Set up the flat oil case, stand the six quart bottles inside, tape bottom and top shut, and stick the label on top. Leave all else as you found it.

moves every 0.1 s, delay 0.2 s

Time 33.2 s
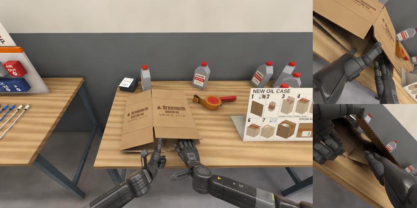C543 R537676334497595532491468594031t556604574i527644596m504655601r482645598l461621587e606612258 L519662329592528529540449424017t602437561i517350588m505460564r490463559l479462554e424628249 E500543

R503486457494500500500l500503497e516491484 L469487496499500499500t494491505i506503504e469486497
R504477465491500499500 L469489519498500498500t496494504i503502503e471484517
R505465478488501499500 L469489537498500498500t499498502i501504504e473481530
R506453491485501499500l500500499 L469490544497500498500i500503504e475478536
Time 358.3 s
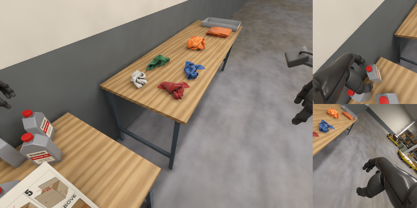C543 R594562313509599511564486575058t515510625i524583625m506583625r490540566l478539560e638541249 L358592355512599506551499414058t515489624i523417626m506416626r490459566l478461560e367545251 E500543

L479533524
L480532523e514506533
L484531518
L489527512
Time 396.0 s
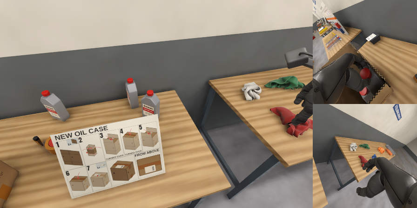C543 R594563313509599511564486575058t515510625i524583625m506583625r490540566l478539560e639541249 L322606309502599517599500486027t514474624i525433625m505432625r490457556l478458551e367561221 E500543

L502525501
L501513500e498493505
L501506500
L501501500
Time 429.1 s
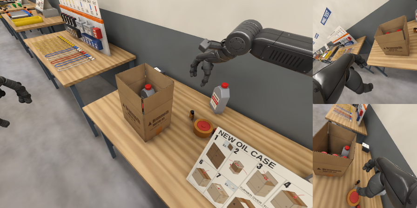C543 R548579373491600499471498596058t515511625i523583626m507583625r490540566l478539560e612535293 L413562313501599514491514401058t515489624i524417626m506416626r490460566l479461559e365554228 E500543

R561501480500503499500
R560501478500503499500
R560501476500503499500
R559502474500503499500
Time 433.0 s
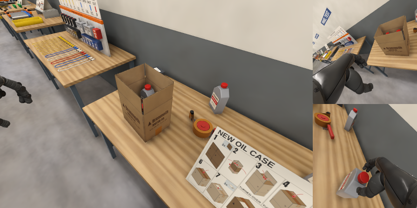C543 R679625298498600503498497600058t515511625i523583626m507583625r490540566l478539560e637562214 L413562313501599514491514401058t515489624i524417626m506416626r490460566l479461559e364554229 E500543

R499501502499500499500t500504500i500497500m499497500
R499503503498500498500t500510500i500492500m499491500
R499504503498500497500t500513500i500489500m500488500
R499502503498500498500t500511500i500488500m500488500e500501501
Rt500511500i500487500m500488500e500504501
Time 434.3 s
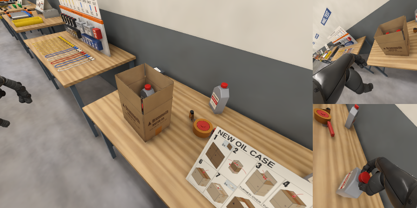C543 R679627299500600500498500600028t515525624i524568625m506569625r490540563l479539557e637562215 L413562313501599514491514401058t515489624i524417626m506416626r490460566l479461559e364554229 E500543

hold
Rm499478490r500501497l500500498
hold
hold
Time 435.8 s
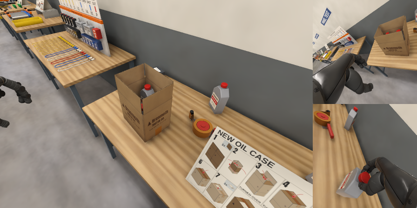C543 R679621299500600500498500600028t515525624i523568625m505569625r490543556l478541551e636561214 L412562313501599514491514401058t515489624i524417626m506416626r490460566l479461559e364554229 E500543

hold
R498492502
R496487503500499500500
R491479506
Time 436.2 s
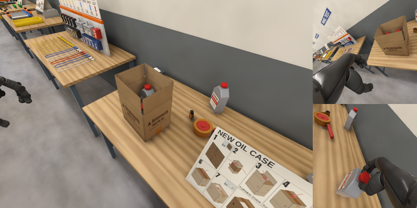C543 R679620299500600500499500600028t515525624i523568625m505569625r490543556l478541551e636561214 L412562313501599514491514401058t515489624i524417626m506416626r490460566l479461559e364554229 E500543

R486473510500498500500
R478464516500498500500
R472459521500497500500
R466455525500497500500
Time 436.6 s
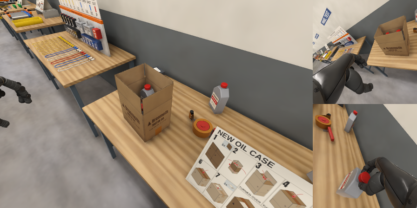C543 R676615300500600500497500600028t515525624i523568625m505569625r490543556l478541551e636560213 L412562313501599514491514401058t515489624i524417626m506416626r490460566l479461559e364554229 E500543

R463455528500496500500
R461455529500496500500
R460455529500496500500
R460456528500496500500
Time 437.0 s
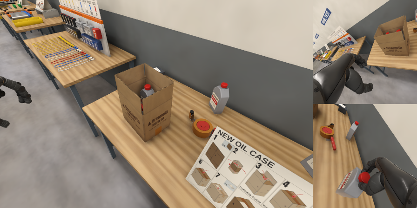C543 R665600309500600500493500600028t515525624i523568625m505569625r490543556l478541551e637557215 L412562313501599514491514401058t515489624i524417626m506416626r490460566l479461559e364554229 E500543

R460456528500496500500
R459457528500495500500
R459457528500496500500
R458458527500496500500
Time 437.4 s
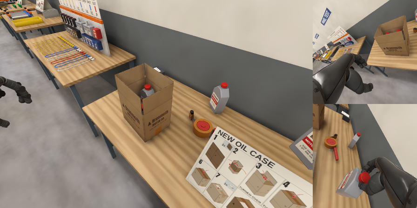C543 R650585319500600500488500599028t515525624i523568625m505569625r490543556l478541551e639554223 L413562313501599514491514401058t515489624i524417626m506416626r490460566l479461559e364554229 E500543

R458457527500496500500
R457457526500496500500t504543480l500501500
R456457526500496500500
R455457526500496500500e493478538
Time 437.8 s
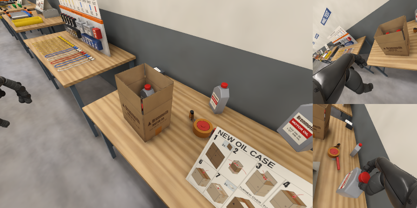C543 R635570330500600500482500598028t515525624i523568625m505569625r490543556l478541551e639550235 L413562313501599514491514401058t515489624i524417626m506416626r490460566l479461559e364554229 E500543

R454458525500495500500e492477537
R455457524501496500500e489475538
R453459524500496500500e486476539
R453461523500496500500e484475536
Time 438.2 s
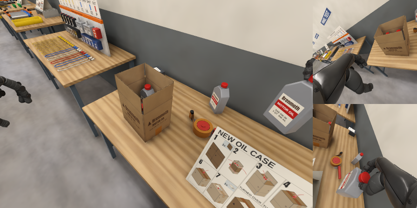C543 R619555339500600500477500597028t515525624i523568625m505569625r490543556l478542551e638542249 L413562313501599514491514401058t515489624i524417626m506416626r490460566l479461559e364554229 E500543

R452463522500496500500e481474536
R450467522501496500500e479475534
R447472522500496500500e476477535
R444477521500496500500e475479532
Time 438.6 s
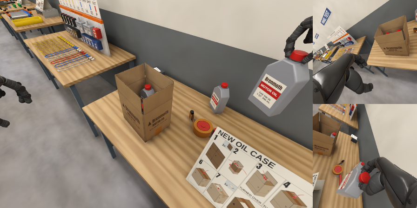C543 R602541348500600500472500596028t515525624i523568625m505569625r490543556l478542551e632533263 L413562313501599514491514401058t515489624i524417626m506416626r490460566l479461559e364554228 E500543

R442483521500496500500e473481532
R441488520501496500500e472483530
R441492519501496500500e471486529
R440495517501495500500e470487527
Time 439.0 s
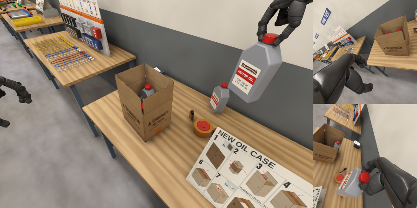C543 R581533357500600499466501594028t515525624i523568625m505569625r490543556l478542551e623524276 L413562313501599514491514401058t515489624i524417626m506416626r490460566l479461559e364554228 E500543

R439498515500495500500e468489527
R441500513500496500500e468491524
R443502511500497500500e468493523
R451503509501497500500e471494519
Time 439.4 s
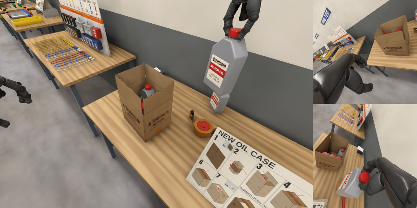C543 R558532364500600500461500592028t515525624i523568625m505569625r490543556l478542551e611519287 L413562313501599514491514401058t515489624i524417626m506416626r490460566l479461559e365554228 E500543

R460503506501497500500e477497514
R474502503e484498509
R484500501500499501500e490499505
R494498499
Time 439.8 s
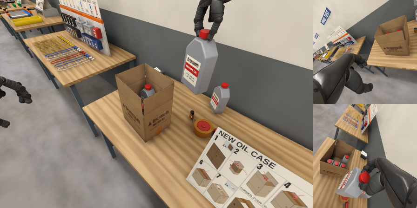C543 R539535368501600500457500590028t515525624i523568625m505569625r490543556l478542551e600517295 L413563313501599514491514401058t515489624i524417626m506416626r490460566l479461559e365554228 E500543

hold
R501497498
hold
hold
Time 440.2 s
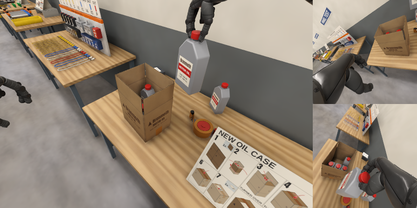C543 R534536369500600500456500590028t515525624i523568625m505569625r490543556l478542551e598517297 L413562313501599514491514401058t515489624i524417626m506416626r490460566l479461559e365554228 E500543

hold
hold
R502495497
R503495495
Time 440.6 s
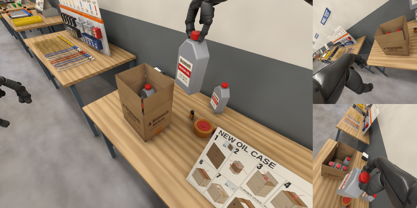C543 R534536369500600500456500590028t515525624i523568625m505569625r490543556l478542551e598517297 L413562313501599514491514401058t515489624i524417626m506416626r490460566l479461559e365554228 E500543

hold
hold
hold
hold
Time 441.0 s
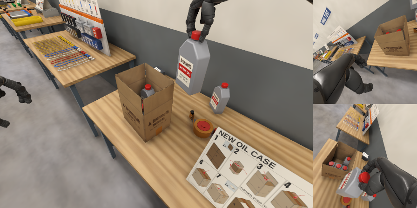C543 R535536368500600500456500590028t515525624i523568625m505569625r490543556l478542551e598517296 L413562313501599514491514401058t515489624i524417626m506416626r490460566l479461559e365554228 E500543

hold
B504503505
B514511517
B526521532
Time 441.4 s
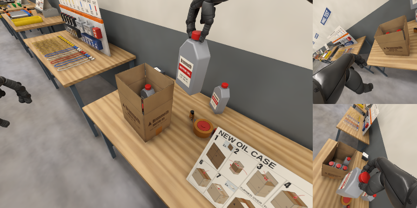C543 R535536368500600500456500590028t515525624i523568625m505569625r490543556l478542551e598517296 L413562313501599514491514401058t515489624i524417626m506416626r490460566l479461559e365554228 E500543

R495498505500500499500 B536530544
B542536552
B545538556
B543537553
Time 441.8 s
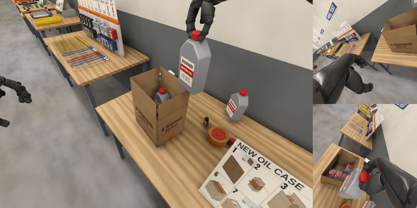C543 R534535369500600500456500590028t514525624i523567625m505569625r490543556l478542551e599517294 L412562313501599514491514401058t515489624i524417626m506416626r490460566l479461559e365554230 E500543

B537531546
B527523534
B514512519
hold
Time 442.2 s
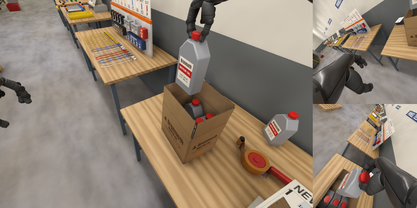C543 R535536367501600500456501590028t514525624i523568625m505569625r490543556l478542551e602517291 L413563312502599513491513401058t515489624i524417626m506416626r490460566l479461559e368554226 E500543

hold
hold
hold
hold
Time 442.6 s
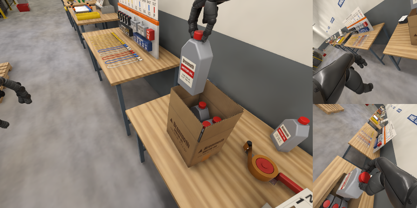C543 R536535367500600500456500590028t514525624i523567625m505569625r490543556l478542551e600517296 L414562312501599514491514401058t515489624i524417626m506416626r490460566l479461559e365554228 E500543

hold
hold
hold
hold
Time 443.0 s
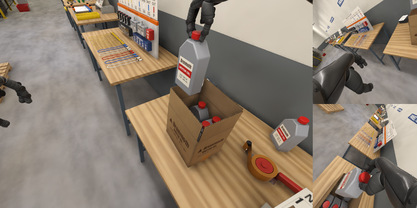C543 R535536368500600500456500590028t514525624i523568625m505569625r490543556l478542551e599517296 L413563313501599513491514401058t515489624i524417626m506416626r490460566l479461559e365554228 E500543

hold
Rt506542480i497477492m500477489
hold
hold
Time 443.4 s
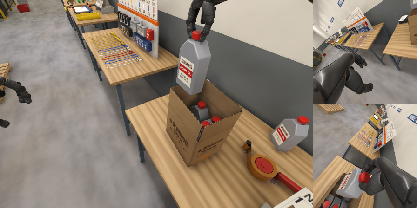C543 R535536368500600500456500590028t514525624i523567625m505569625r490543556l478542551e598517296 L413562313501599514491514401058t515489624i524417626m506416626r490460566l479461559e365554228 E500543

R501497499
R502497499
R503499499
R503502499
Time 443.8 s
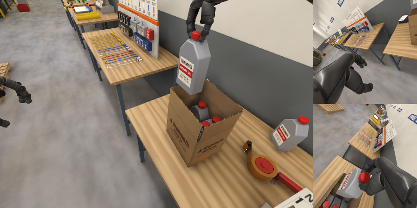C543 R535536369500600500456500590028t514525624i523567625m506569625r490543556l478542551e598517296 L413562313501599514491514401058t515489624i524417626m506416626r490460566l479461559e365554228 E500543

R502507500500501500500
R500513499
R500519499
R499524498
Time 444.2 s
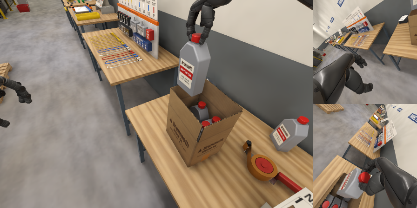C543 R535539369500600500457500590028t514525624i523567625m506569625r490543556l478542551e599518296 L413562313501599514491514401058t515489624i524417626m506416626r490460566l479461559e365554228 E500543

R499528498
R497530497
R497530498e506513501
R497525498e505509500
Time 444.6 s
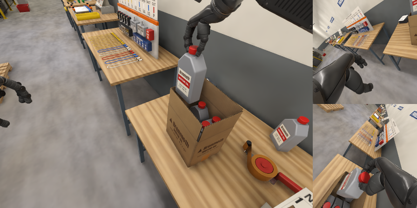C543 R534550369500600500457500590028t514525624i523567625m506569625r490543556l478542551e601523297 L413562313501599514491514401058t515489624i524417626m506416626r490460566l479461559e365554228 E500543

R498519498e503506500
R499511498e502504500
R500506498t507543480e501503500
R500500498e501500499
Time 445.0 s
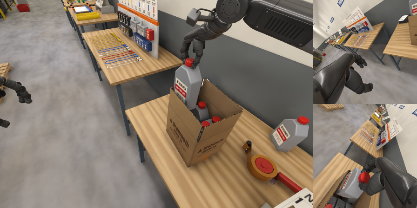C543 R533560369500600500457500590028t514525624i523567625m506569625r490543556l478542551e603527297 L413563313501599514491514401058t515489624i524417626m506416626r490460566l479461559e365554228 E500543

hold
hold
hold
hold
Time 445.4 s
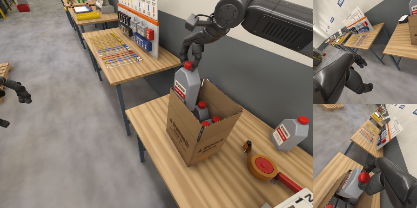C543 R533562369500600500457500590028t516525624i523567625m506569625r490543556l478542551e603528297 L413562313501599514491514401058t515489624i524417626m506416626r490460566l479461559e365554228 E500543

R501498499500501500500
R501501498500502500500
R500507498500504500500
R500512499500504500500
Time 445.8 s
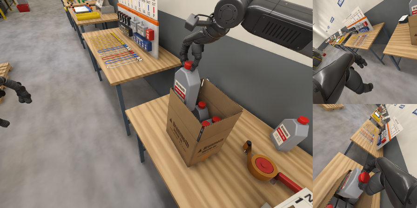C543 R533562369500600500458500591028t516525624i523567625m506569625r490543556l478542551e603528298 L413562313501599514491514401058t515489624i524417626m506416626r490460566l479461559e365554228 E500543

R500519499500504500500
R501524499
R501530498
R501534498
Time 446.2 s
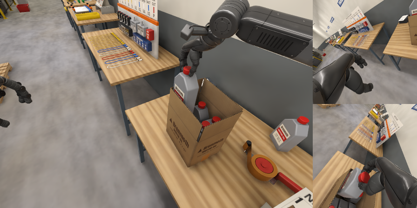C543 R532569369500600499462501593028t516525624i523567625m506569625r490543556l478542551e603530298 L413562313501599514491514401058t515489624i524417626m506416626r490460566l479461559e365554228 E500543

R501540498e504516501
R501545498e504519501
R501548499e501521503
R500552498e502524502
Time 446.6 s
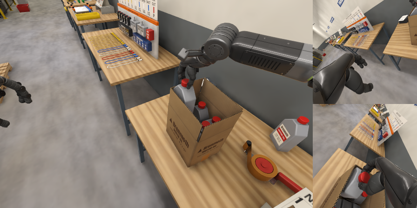C543 R532584369500600499462501593028t516525624i523567625m506569625r490543556l478542551e605536299 L413562313501599514491514401058t515489624i524417626m506416626r490460566l479461559e365554228 E500543

R501553499e501524502
R501553498e499524504
R501548499e498523502
R500542498e497522502
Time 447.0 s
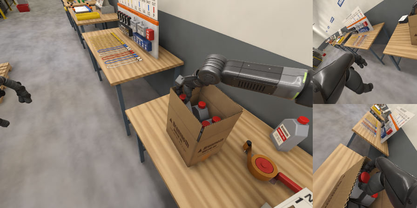C543 R532605369500600499462501593028t516525624i523567625m506569625r490543556l478542551e605545300 L413562313501599514491514401058t515489624i524417626m506416626r490460566l479461559e365554228 E500543

R500531498e498517501
R500521498e498510501 L501499498
R501511499e498506501
R501505499e498503501
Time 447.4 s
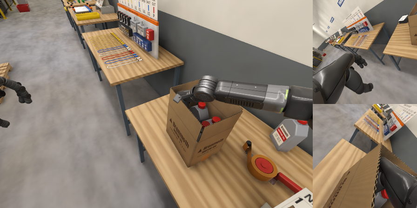C543 R532621369500600499462501593028t516525624i523567625m506569625r490543556l478542551e604553301 L413562313501599514491514401058t515489624i524417626m506416626r490460566l479461559e365553228 E500543

Re501502499
hold
hold
R501497499
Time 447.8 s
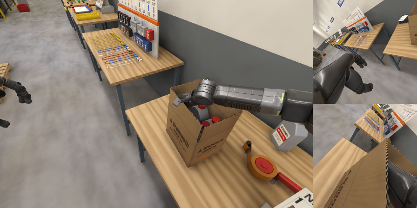C543 R532625369500600500462500593028t516525624i523567625m506569625r490543556l478542551e603556301 L413563313501599514491514401058t515489624i524417626m506416626r490460566l479461559e365554228 E500543

Rt504543480
R500500499t501523493i499488497m500488496
Rt501500500i500500501m500499500
Rt500499500i500501500m500501500
Rt501500500i499502500m500502500
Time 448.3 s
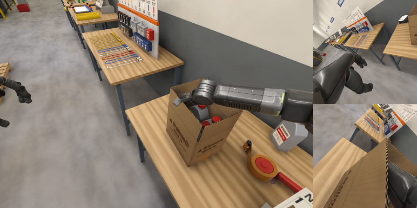C543 R532625369500600500462500593028t516525624i523567625m506569625r490543556l478542551e603556301 L413562313501599514491514401058t515489624i524417626m506416626r490460566l479461559e365554228 E500543

R501500499500500500500t501500499i499502499m500502499
Rt501498500i500503500m500502500
Rt500492500i500508500m500508500r500498503l501498502
Rr500497504l500499503
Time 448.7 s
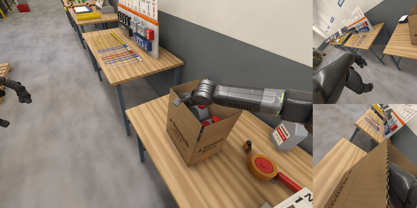C543 R532625369500600500462500593033t516522624i523569625m507571625r490543556l478542551e603556301 L413562313501599514491514401058t515489624i524417626m506416626r490460566l479461559e365554228 E500543

Rt499496500i500505500m500504500r500498506l501498505
Rt499500500l500499504
Rm500499500
Rr500500502l500500502
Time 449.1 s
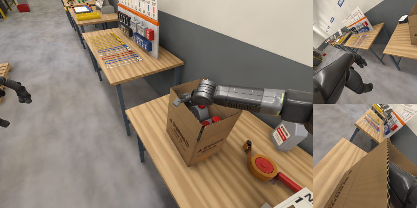C543 R532625369500600500462500593047t516515624i523577626m507578625r490540560l478540554e604556301 L413562313501599514491514401058t515489624i524417626m506416626r490460566l479461559e365554228 E500543

Ri501500500r500500502
Rr500500502l501500502
Rr500500502
hold
Rr500500501l500499501
R501499500
R501500501
hold
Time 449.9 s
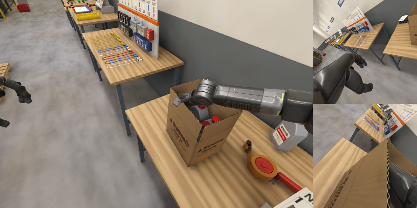C543 R532625369500600500462500593046t515516624i524577626m507577625r490540566l478539560e604556301 L413562313501599514491514401058t515489624i524417626m506416626r490460566l479461559e365554228 E500543

Rm500501500
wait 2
R501493500t500495500i500506500m500507500
R501485500t500494500m499509500
R502470500t500495500m499510500e503482499
R502456500e506475497
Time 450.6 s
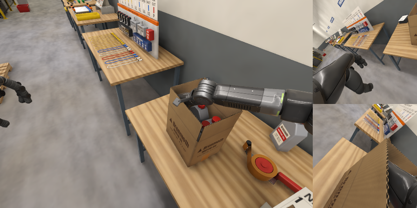C543 R532624369500600500462500593051t515514624i524580626m507579625r490540566l478539560e603556301 L413562313501599514491514401058t515489624i524417626m506416626r490460566l479461559e365554228 E500543

R504443501m500506500e507471495
R505438500e507472494
R506435499e505470494
R509437499m501498500e505472493
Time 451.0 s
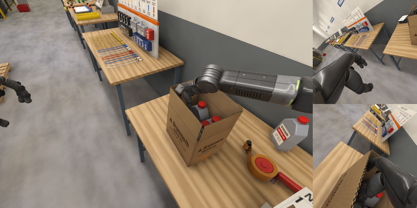C543 R533607370500600500462500593060t515510624i524583626m506587625r490540566l478539560e605549300 L413562313501599514491514401058t515489624i524417626m506416626r490460566l479461559e365554229 E500543

R516443500500502500500m501496500e507477491
R526451501500504501500m500496500e511481488
R540466502500507500500e517487483
R552478503500509500500e521494480
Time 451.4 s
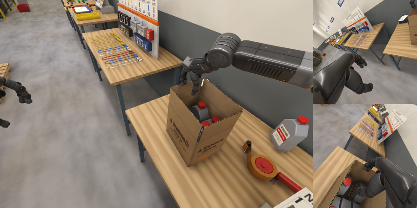C543 R537585370500600501464500593059t515510624i524583626m507585625r490540566l478539560e608538298 L413563313501599514491514401058t515489624i524417626m506416626r490460566l479461559e365554228 E500543

R561489503499511500500m500499500e524499477
R564494503499512500500
R565498501500512500500
R565500500500512500500
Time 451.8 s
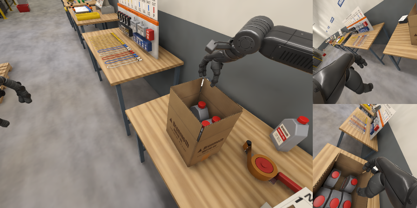C543 R557577371500600500475500597058t515510624i524583626m506584625r490540566l478539560e615535290 L413562313501599514491514401058t515489624i524417626m506416626r490460566l479461559e365554229 E500543

R565500498500512500500
R565499497500512500500e518503476
R564500496500512500500
R564499495500512500500
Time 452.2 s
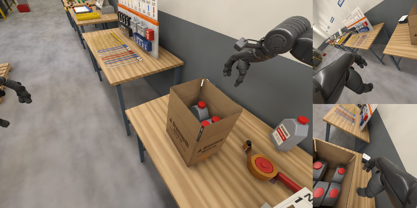C543 R581577371499600500491500600058t515510624i524583626m506583625r490540566l478539560e624538281 L413562313501599514491514401058t515489624i524417626m506416626r490460566l479461559e365554228 E500543

R563500494500512499500
R562500494500512499500
R561500493500511500500
R561500492500511500500e508502485
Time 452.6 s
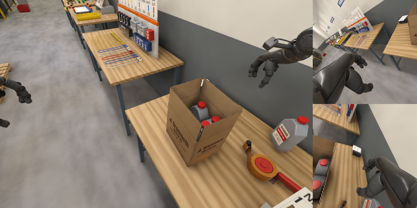C543 R605577369500600500507500600058t515510624i524583626m506583625r490540566l478539560e629540272 L413562313501599514491514401058t515489624i524417626m506416626r490460566l479461559e365554229 E500543

R562501491500512500500e507501485
R562504491500512499500
R560512491500512499500
R557521491500512499500
